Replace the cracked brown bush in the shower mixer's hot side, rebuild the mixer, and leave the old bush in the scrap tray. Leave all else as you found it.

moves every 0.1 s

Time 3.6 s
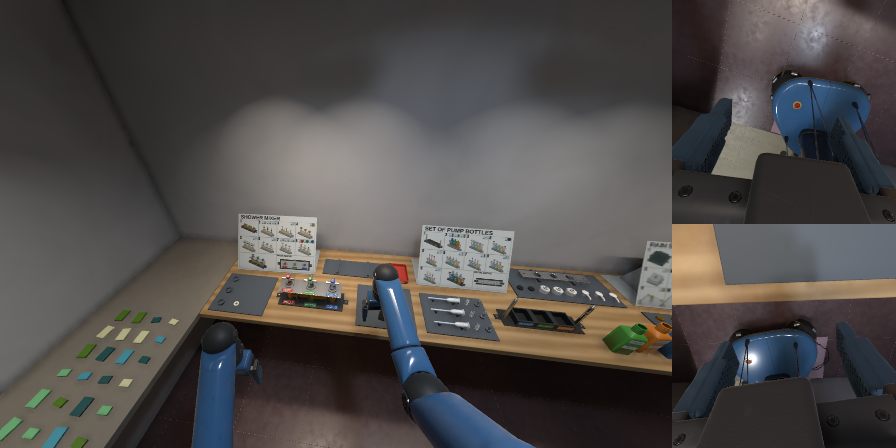C535 R539693374500600500600500502094e547643295 L428693323500600500600500502094e443660249 E499535

hold
R498499493501500500500 L507498496502500500500
R494498482502500500500 L517496490504500500500
R490496469504500500500 L528494483506500500500
R488494458505500500500 L537492477508500500500
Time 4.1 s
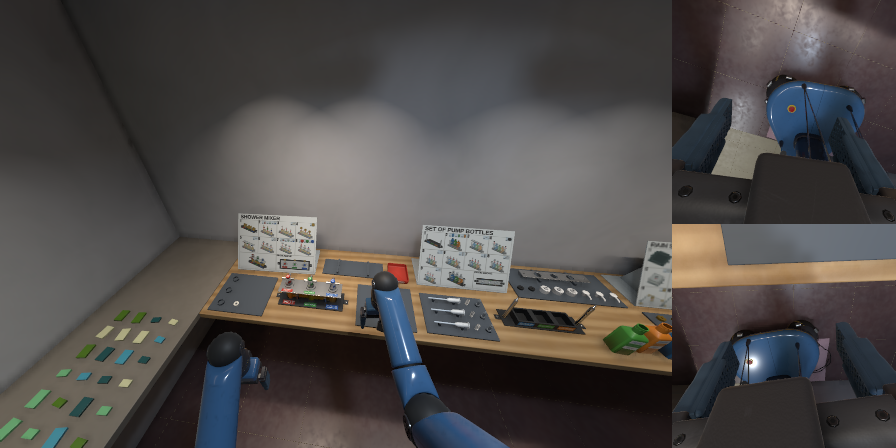C535 R536692366500600503600500502094e546648286 L435692319500600506600500502094e444660240 E499535

R487494453505500500500 L541490474509500500500
R486495453505500500500 L542490474509500500500
R485496453505500500500 L542491476509500500500
R485496454505500500500 L541491477509500499500
R485495454505500501500 L535492479508500499500
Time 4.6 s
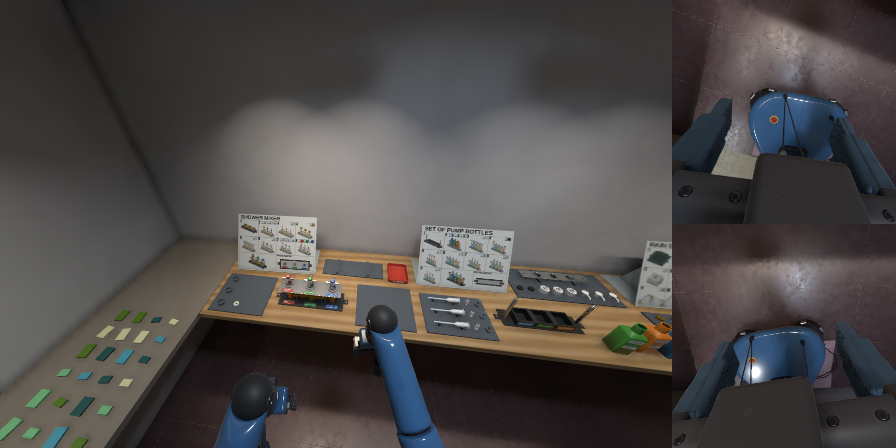C535 R528689338500599515600500502094e547658260 L460686305499597524600501502094e439658220 E499535

R486495454505500501500 L527494484506500499500
R486495454505500500500 L517496490504500499500
R485495453505500500500 L508499496
R486495454505500500500 L502500500
R486495455505500500500
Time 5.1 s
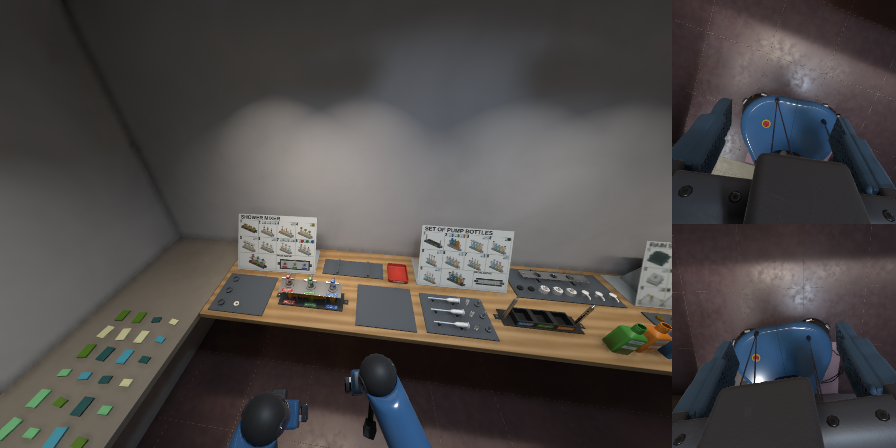C535 R520686313500597525600499501094e555660236 L466685301500596529600500502094e433657217 E499535

R488496461504500501500
R491497471503500501500
R494498482
hold
hold
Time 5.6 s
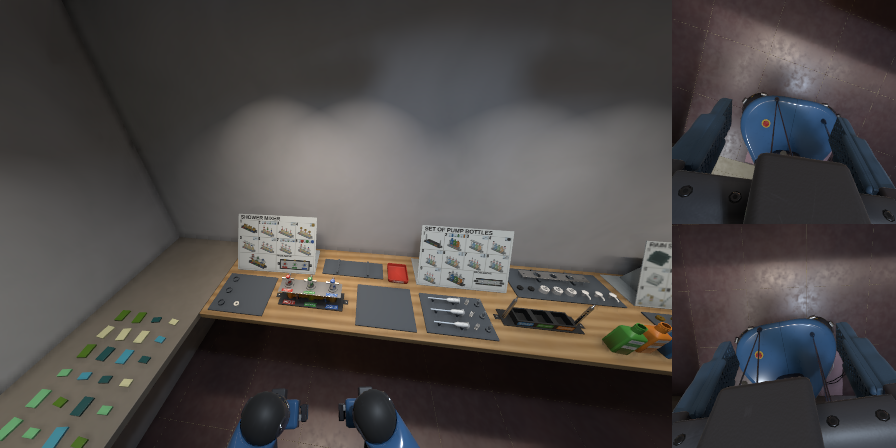C535 R516684302500596529600500501094e564659228 L466685301500596529600500502094e433657217 E499535

hold
hold
L500499499
R500494499e501494499 L500494499e499494499
R500487499e501487499 L500487500e500487499
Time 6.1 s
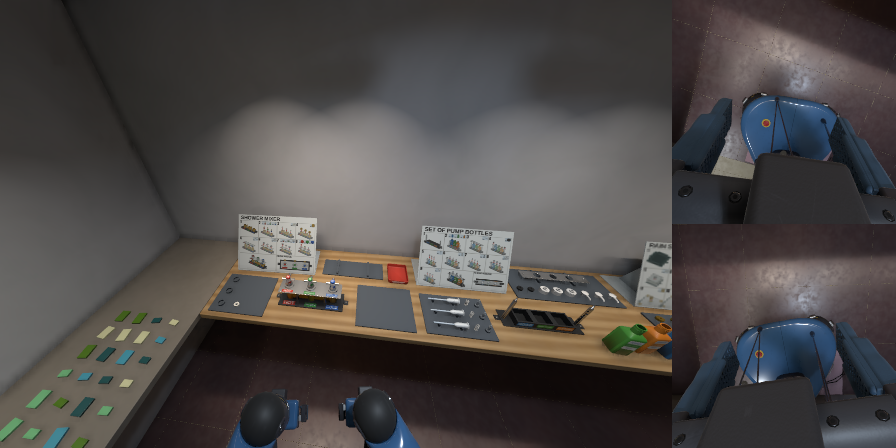C535 R516684302499596529600500501094e563660228 L466684301500596529600500502094e433658217 E499535

R500484500e501482499 L500483500e500482500
R500486500e500485500 L500486500e500485499
Re500492500 L500493500e499492499
hold
hold
hold
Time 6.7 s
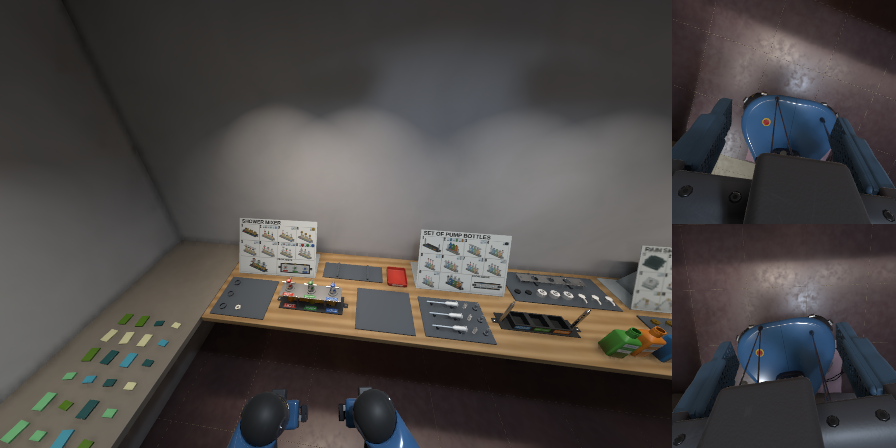C535 R516685302499596529600500501094e564659228 L466685301500596529600500502094e433657217 E499535

hold
R500499500
B503501499
B508503498
B513505498
B517507497
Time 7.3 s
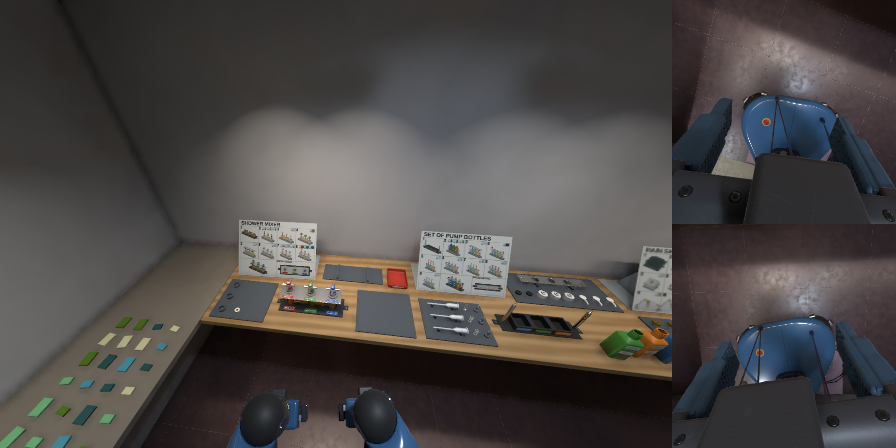C534 R516685302499596529600500501094e564659228 L466685302500596529600500502094e433657217 E499535

B520508495
B524510495
B528511494
B531512493
B533513493
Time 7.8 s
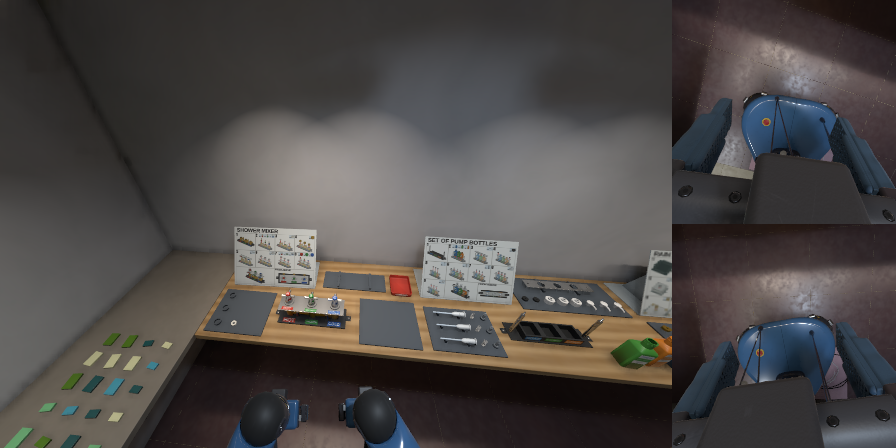C535 R516685302499596529600500501094e564659227 L466685301500596529600500502094e434657215 E499535

B536515493
B539516492
B541516491
B542516491
B543517491
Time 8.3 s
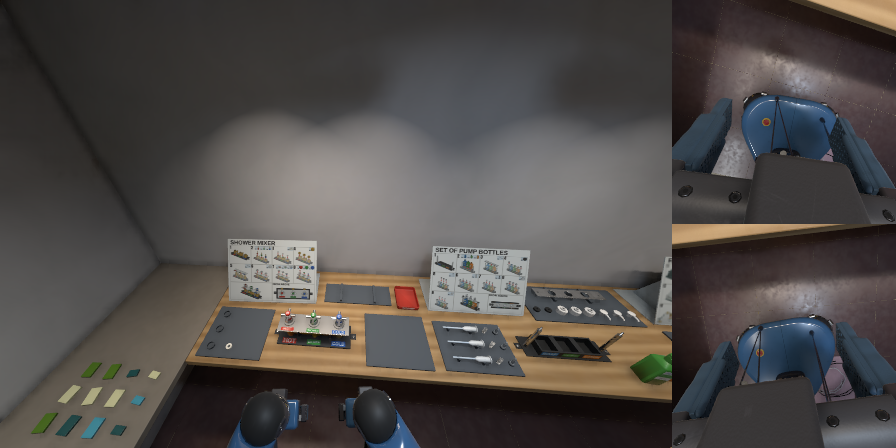C535 R516685302499596529600500501094e565659226 L466685301500596529600500502094e434657214 E499535

B544517490
B544517490
B544517491
B543517491
B542517491
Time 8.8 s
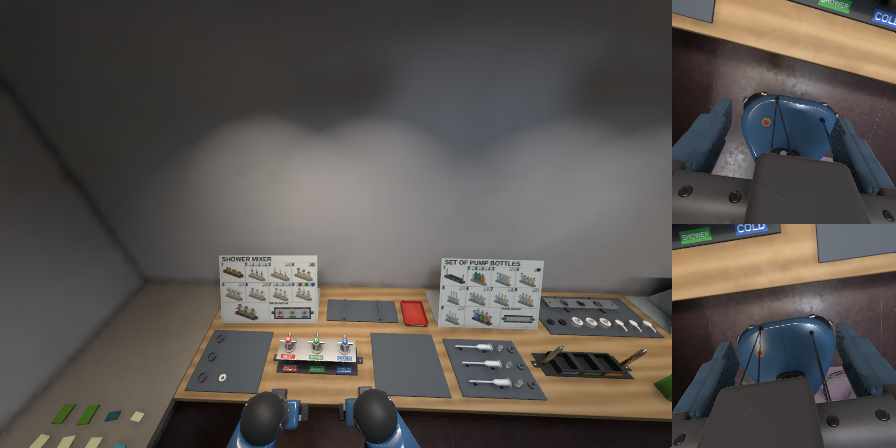C535 R516685302499596529600500501094e565659225 L466685301500596529600500502094e434657214 E499535

B540516491
B538515492
B536514492
B533514493
B530512494
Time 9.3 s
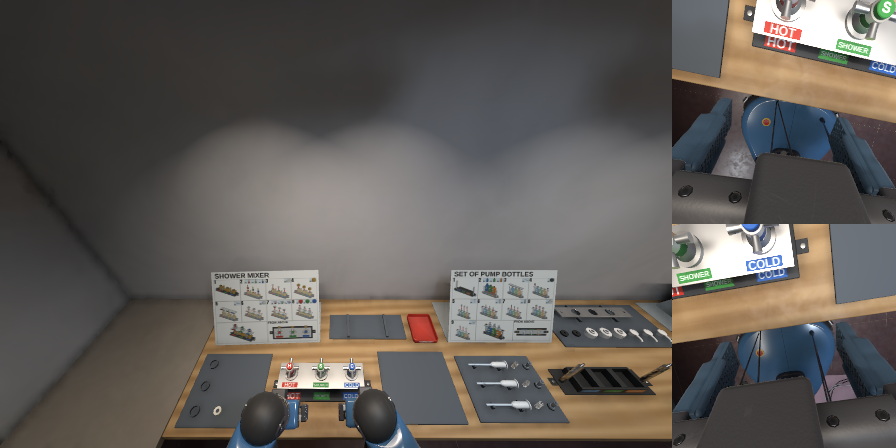C535 R516685302499596529600500501094e564659226 L466685301500596529600500502094e434657215 E499535

B527511494
B524509495
B520508496
B516506497
B512505497
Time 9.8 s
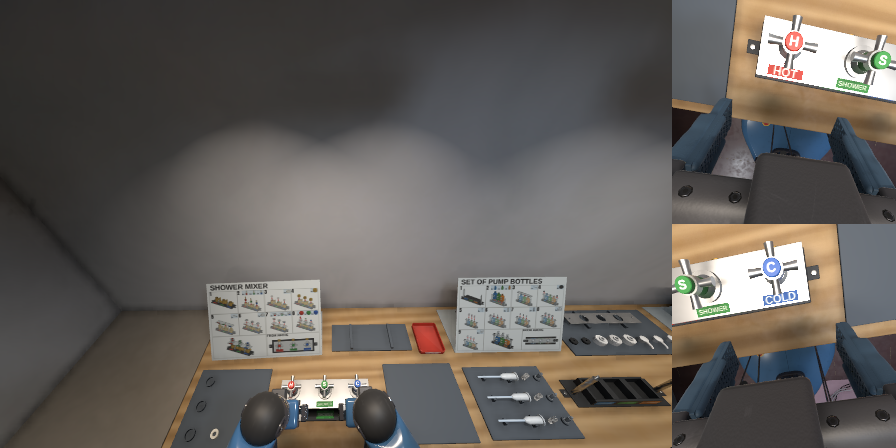C535 R516685302499596529600500501094e564659227 L466685301500596529600500502094e434657215 E499535

B507503498
hold
hold
hold
hold
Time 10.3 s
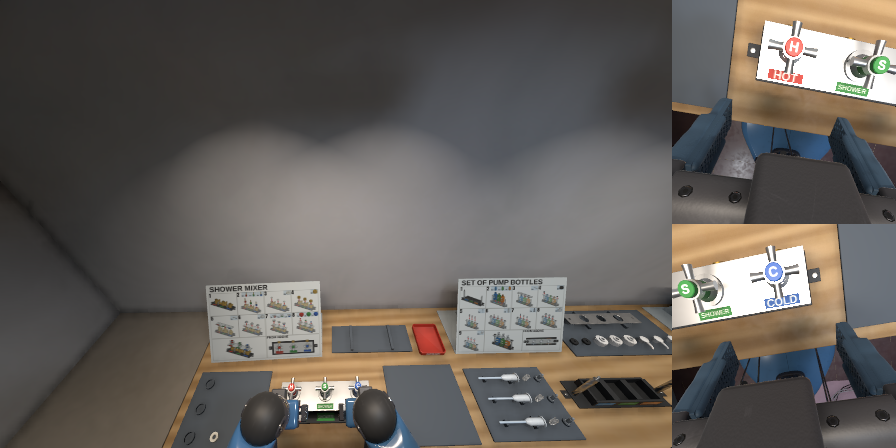C535 R516685302499596529600500501094e564659228 L466685301500596529600500502094e433657217 E499535

R500500501
hold
hold
hold
hold
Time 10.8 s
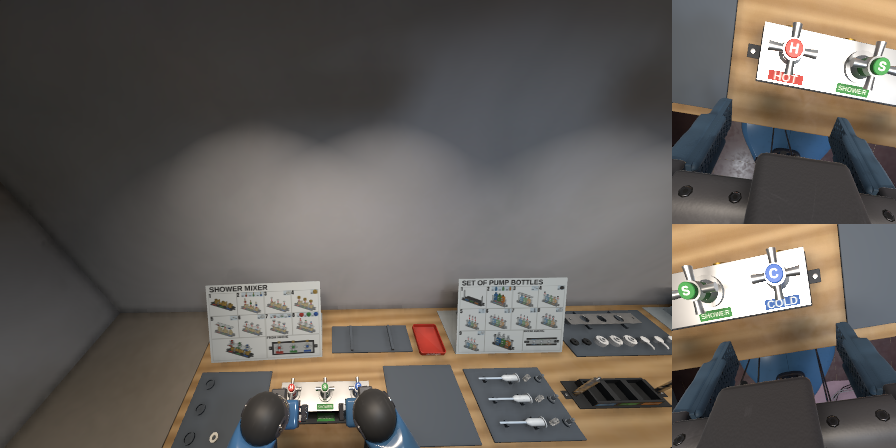C535 R516685302499596529600500501094e564659228 L466685301500596529600500502094e433657217 E499535

E500501
E501517
E503544
E504571
E505582
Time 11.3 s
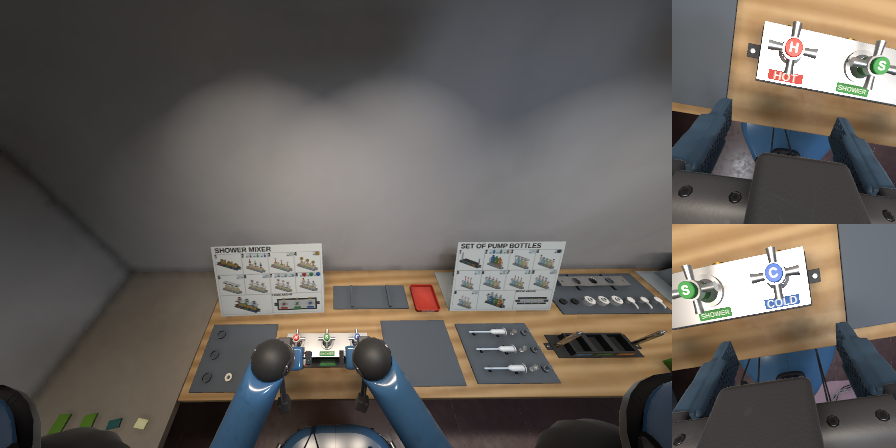C546 R517681304500596529600500500094e564654229 L467681304500596529600500501094e433653220 E499546

E504570
hold
hold
hold
hold
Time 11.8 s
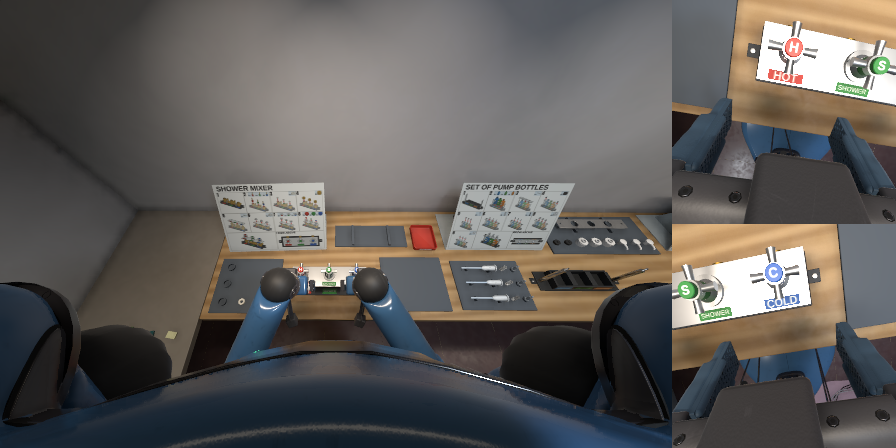C557 R518677306500596529600500499094e563651231 L468677307500596529600500499094e433649223 E500557

hold
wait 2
R500505511495500500484 L500505511495500500484
R500511522489500500500 L500511522489500500500
R500516532485500500500 L500516532484500500500
R500519536483500500500 L501519537483500500500
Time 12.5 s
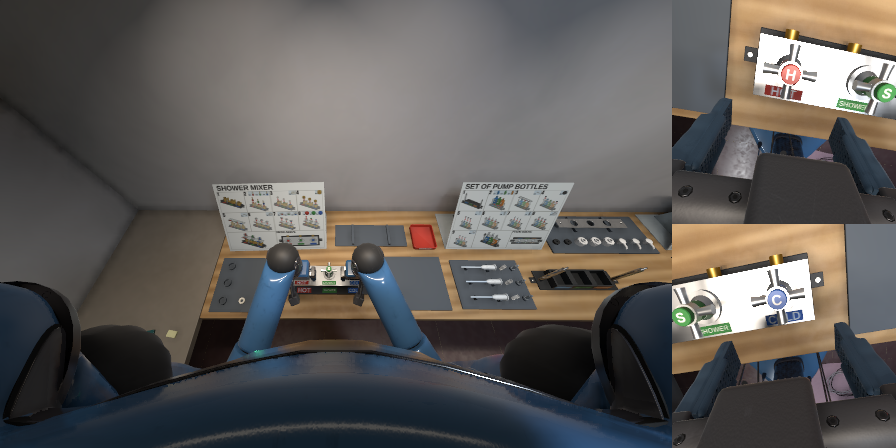C557 R518682317500599512600500499084e555653242 L468682318500599512600500499090e441652237 E500557

R500519529486500500500 L500519530486501500500
R500518517491500500500 L500518517491501500500
R500518507 L500518506
R500517501500500500500 L500517501
R500510499 L500510499
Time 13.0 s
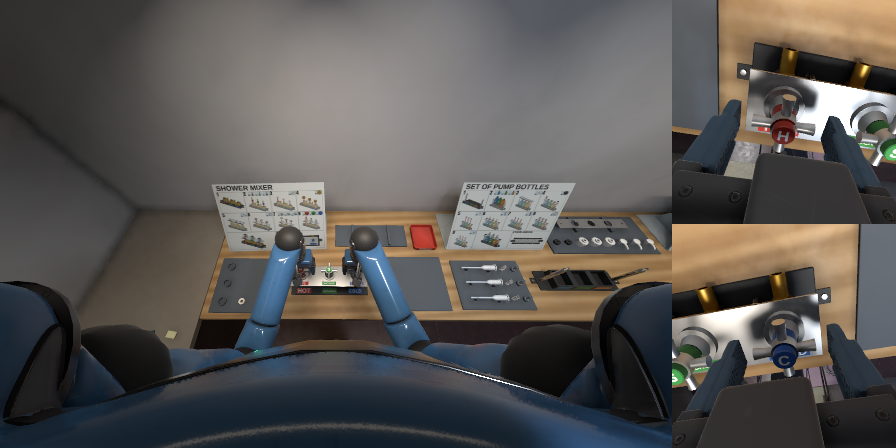C557 R518693324500600500600500499078e549652253 L468693325500600500600500499078e446653250 E500557

R500503499
hold
R500500502500500500462 L500501501500500500462
R500500501
hold
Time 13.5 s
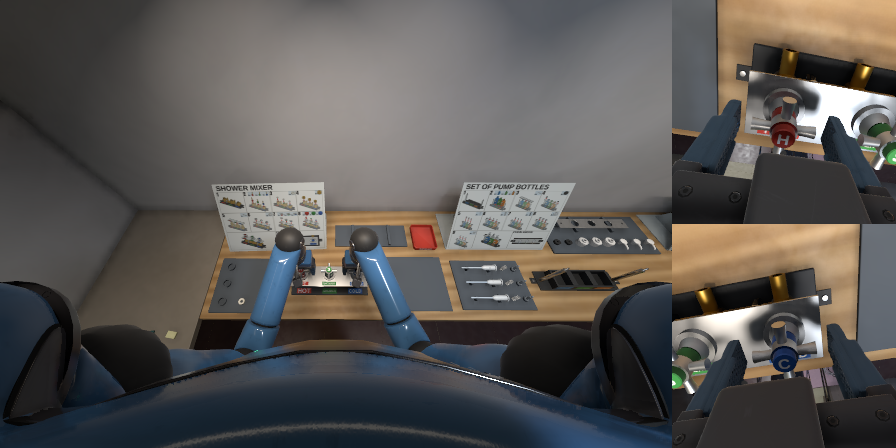C557 R518693324500600500600500499078e549652252 L468693324500600500600500499071e446653249 E500557

hold
hold
hold
hold
hold
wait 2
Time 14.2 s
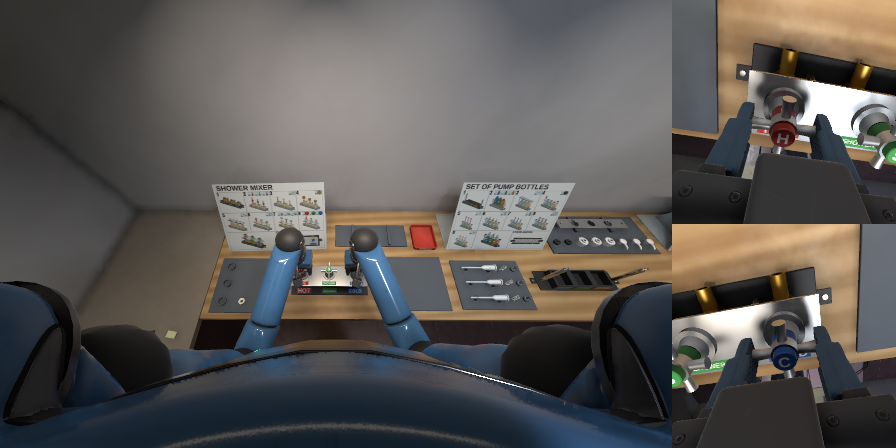C557 R518693324500600500600500499055e549652252 L468693324500600501600500499055e446653249 E500557

R500490500 L500489499
R502480500 L499480500
R510480501501500500500 L491481504501500500500
R521488502502500500500 L481489509502500500500
R533496504 L469495517
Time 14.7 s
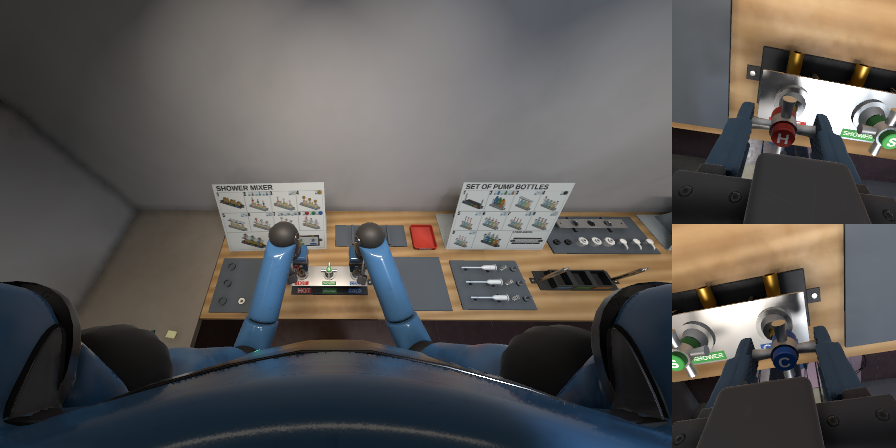C557 R523686324499600502600501499055e550652252 L464686326501600502600499499055e446652251 E500557

R543502506 L460500522499500501500
R547509507499500499500 L456508524
R546516507498500499500 L457515523499500501500
R542526505 L461524520
R535534504 L466532517
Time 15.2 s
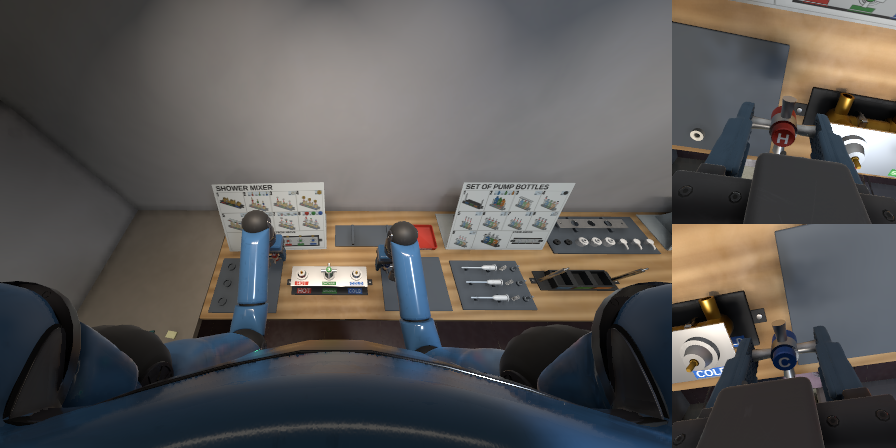C557 R546693327499600500600501499055e552652249 L442693338500600500600499499055e444651260 E500557

R526540503 L475540513
R517544501 L483545508
R509540500 L491542504
R504533500 L496534502
R501523500 L499524500
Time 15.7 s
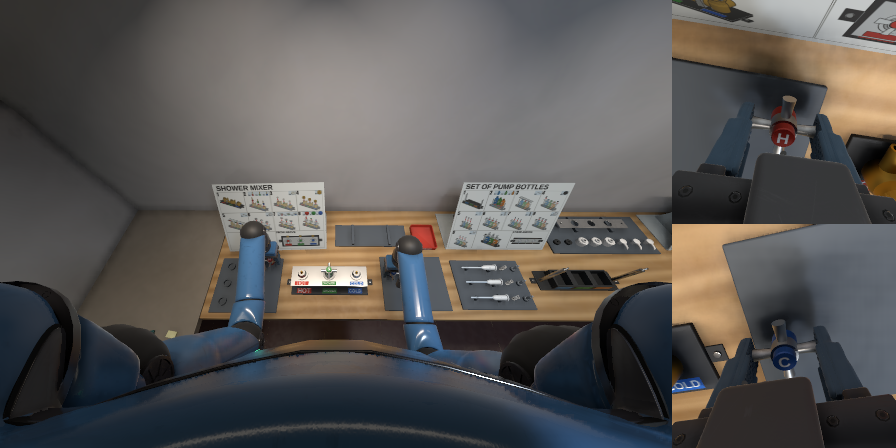C557 R555714328500600500600500499055e553653248 L433714343500600500600500499055e443651263 E500557

R500514500500500500523 L500515500500500500523
R500506500 L501507499
R500502500
hold
L500500500
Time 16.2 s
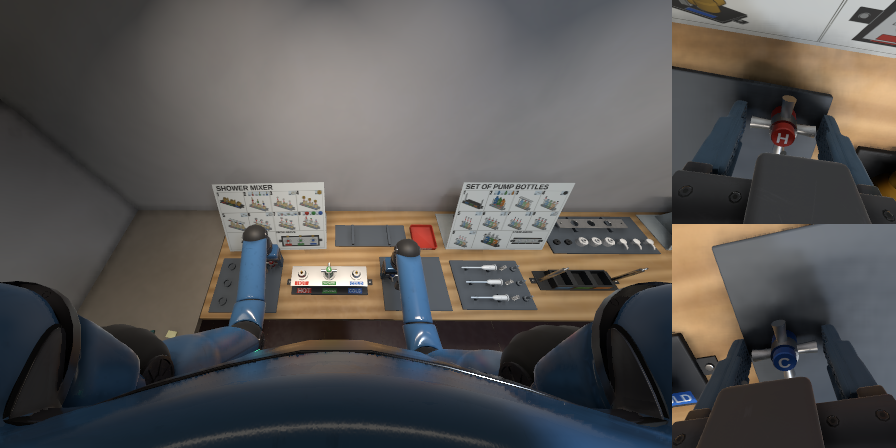C557 R555718328500600500600500499076e553653249 L433718343500600500600500499075e443651264 E500557

hold
hold
hold
R500486499 L500487500
R500473499500499500516 L501472500
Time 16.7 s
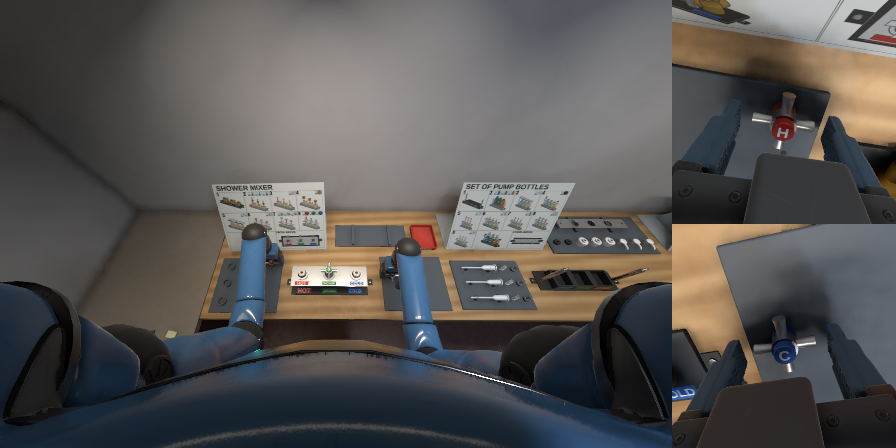C557 R555714328500600500600500499078e553653248 L433714343500600500600500499078e443651263 E500557

R500473500500494500500 L503460499
R499478500500488500500 L507453497
R498483499500484500500 L515453495
R498487499500482500500 L524456493
R498490499500482500500 L533465490500500500500
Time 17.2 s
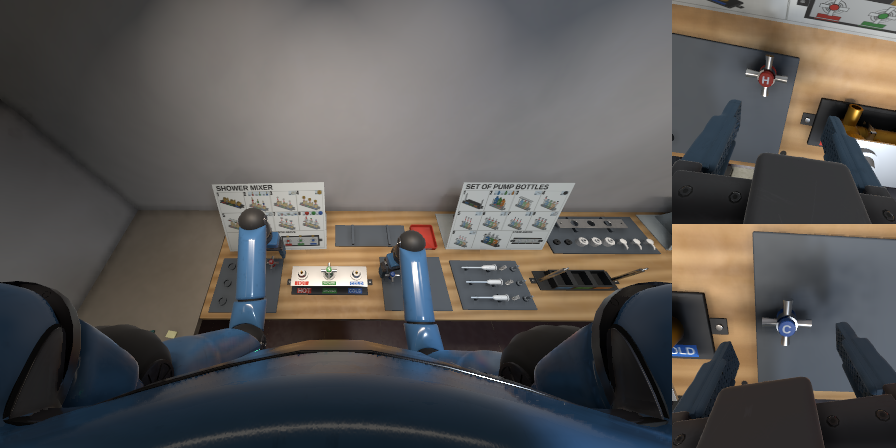C557 R554704328500600500597500525094e553653248 L442690340500600501600500499078e444651262 E500557

R496490499500482500500 L541474488501500500500
R495491497500482500500 L546484486502500499500
R494492497500482500500 L549492484502500499500
R493493497500482500500 L550496484501500499500
R493493497500482500500 L550499485
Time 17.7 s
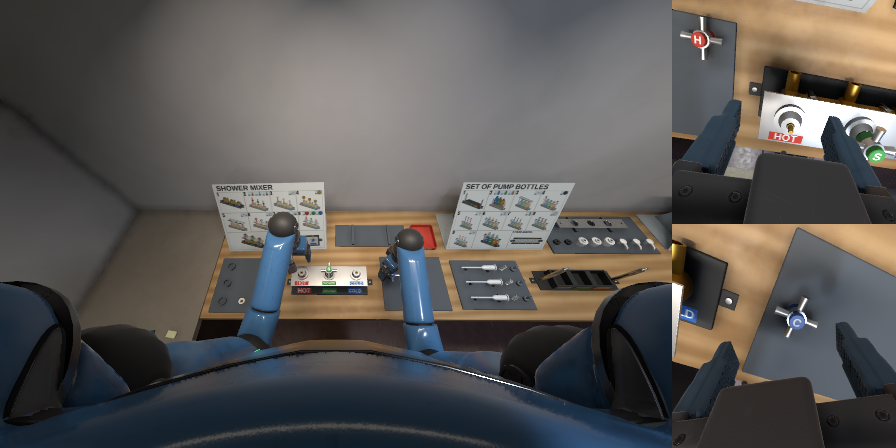C557 R551699327500600500582500557094e552653248 L467684332500600504600500499078e447652257 E500557

R493494497500482500500 L551500485500500498500
R492495497500482500500 L550500485
R492495496500482500500 L546501486499500499500
R491496496500482500500 L540504488498500500500
R490497496500481500500 L527511492497500500500
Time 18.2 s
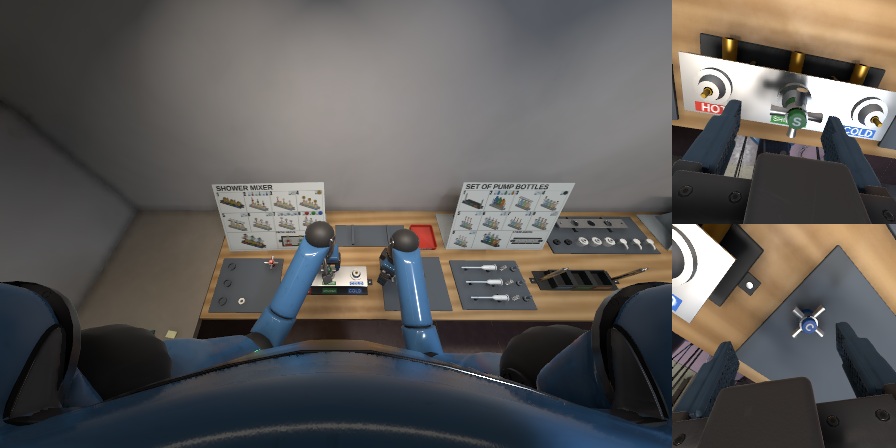C557 R546697325500600500558500582094e552653246 L491685325500600502600500499078e451652258 E500557

R489497495499482500500 L514516496497500500500
R489497495499482500500 L505519499
R489498496500483500500 L501518500
R490498496500486500500 L500511500500500500500
R493498497500490500500
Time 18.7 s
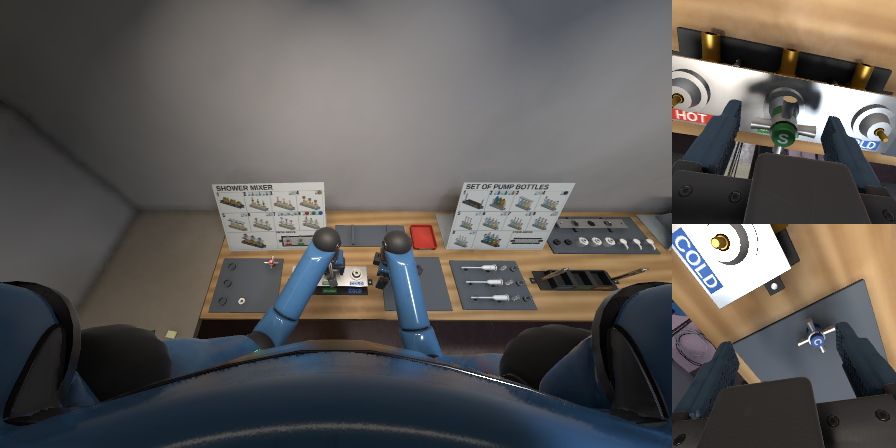C557 R541696323500600500530500595094e553653245 L493693324500600500600500499078e452652258 E500557

R497499498500494500500
hold
hold
L500500500500500500462
hold
hold
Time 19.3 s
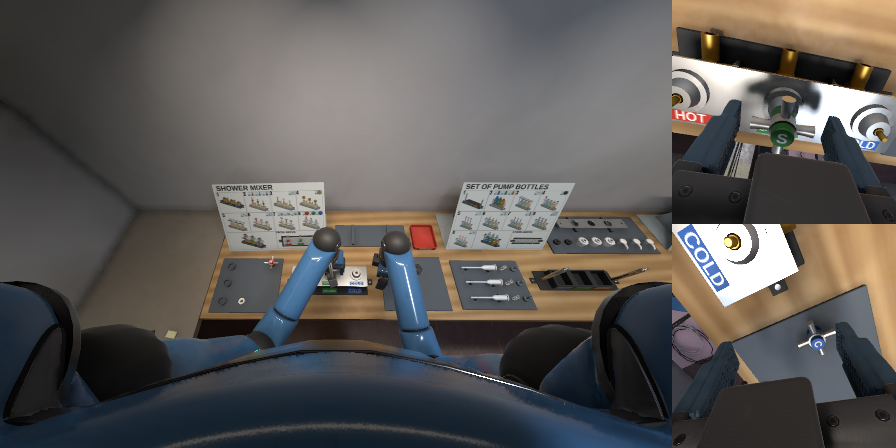C557 R541696322500600500527500596094e552653245 L493693324500600500600500499078e452652258 E500557

hold
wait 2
R500500500
hold
hold
L500490500
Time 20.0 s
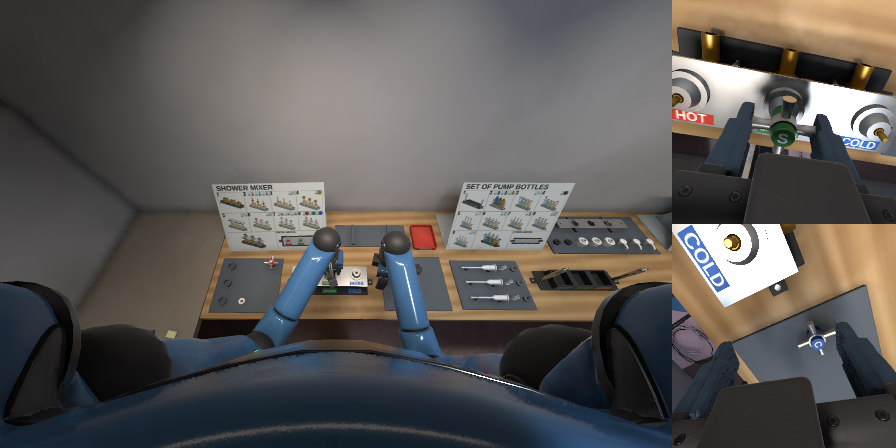C557 R541696322500600500527500596094e553653245 L493693324500600500600500499055e452652258 E500557

L498480500
L490480500501500500500
L479489500501500499500
L465495500501500499500
R497499500 L454498500501500500500
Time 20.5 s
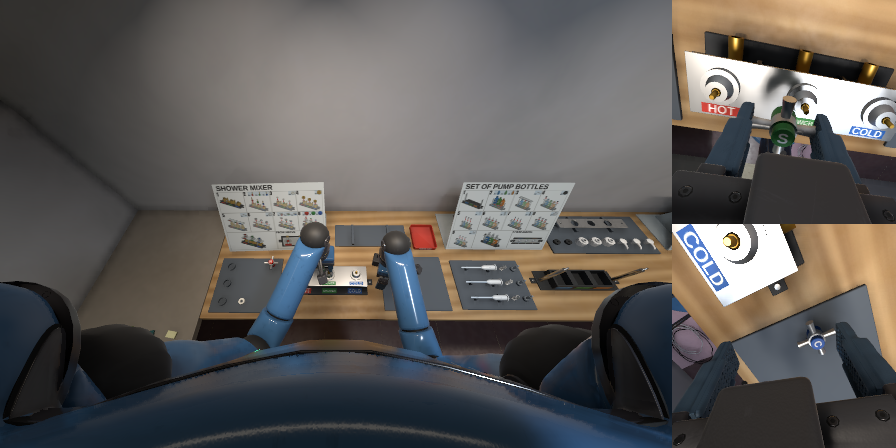C557 R540696322500600500527500596094e552653245 L484686324501600502600499499055e449652255 E500557

R486499500500496500500 L449500500
R472499500500491500500 L448501501501500501500
R459499500500486500500 L449501501
R451499500500484501500 L449501502
R447499500500488501500 L449506502498500502500
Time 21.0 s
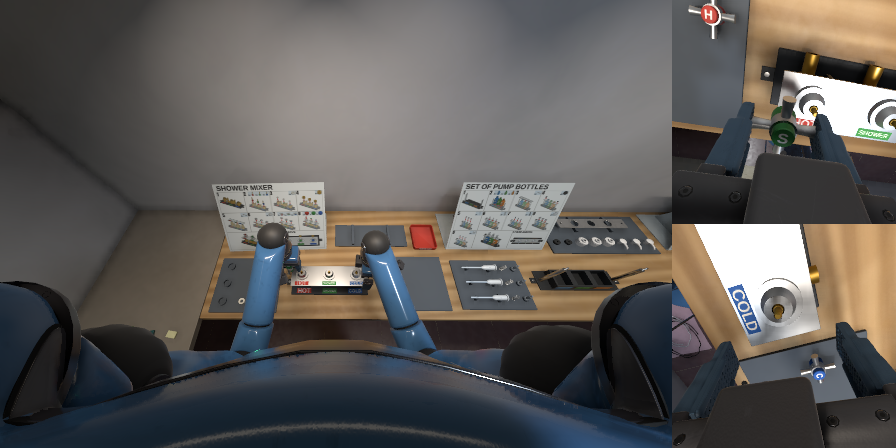C557 R527695323501600500511500599094e551653249 L459686325502600503600498499055e445653249 E500557

R447500500500492501500 L451513502497500502500
R448501501 L458525502
R450503501 L465535502
R461507500 L475543501
R475511499 L485546501
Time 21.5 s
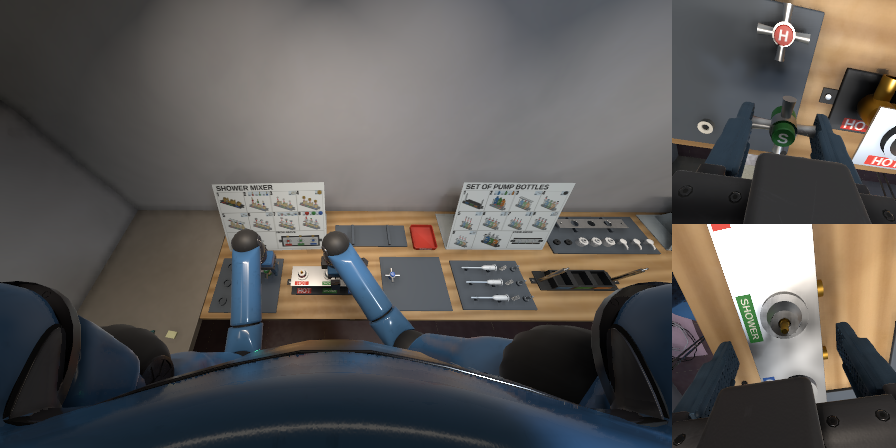C557 R498697323500600500501500600094e543651258 L435701326501600500600499499055e445653247 E500557

R486515500 L493542500
R493516500 L497534500
R497510499 L499523500
L500514500
R500500500 L500507500
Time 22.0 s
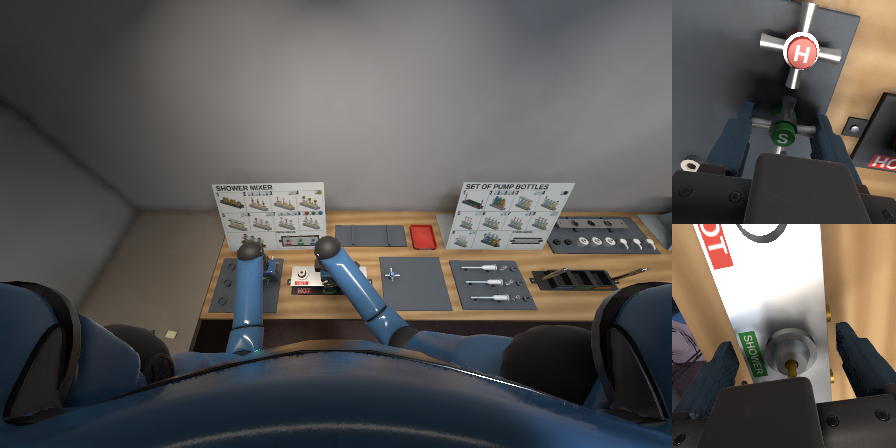C557 R493703323500600500501500600094e541651259 L433718326500600500600500499055e444653247 E500557

hold
hold
R500499500500500500466 L501500499500500500523
hold
L500500500
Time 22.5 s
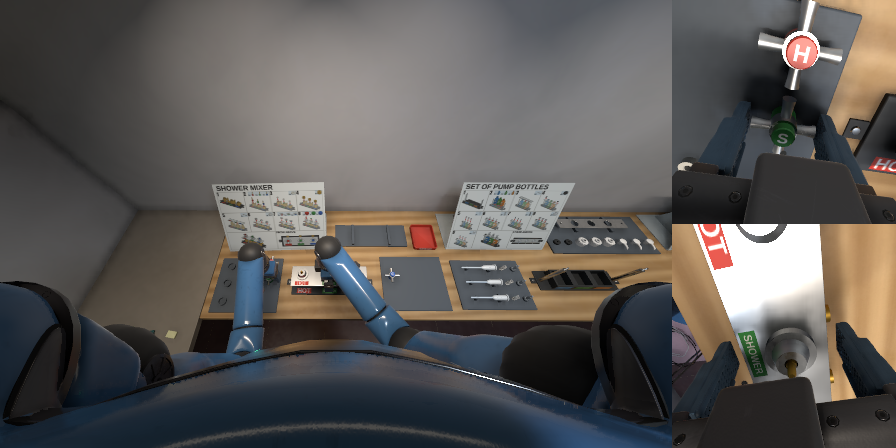C557 R493703323500600500501500600094e541651259 L433718326500600500600500499069e444653247 E500557

hold
hold
hold
hold
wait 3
R500490500 L500487500
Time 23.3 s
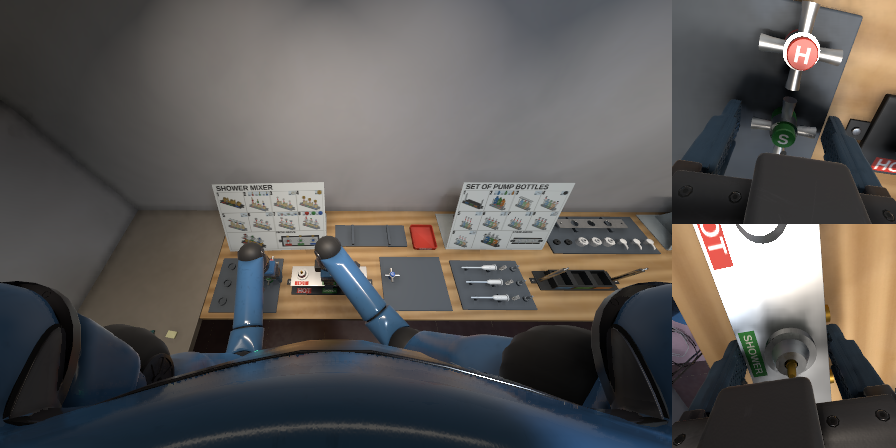C557 R493703323500600500501500600075e542651259 L433718326500600500600500499078e444653247 E500557

R500479500 L500473500500501500500
R500474500 L500466499500506500500
R503475500 L501466499500511500500
R516483501 L503469499500515500500
R530493503 L505473500500518500500
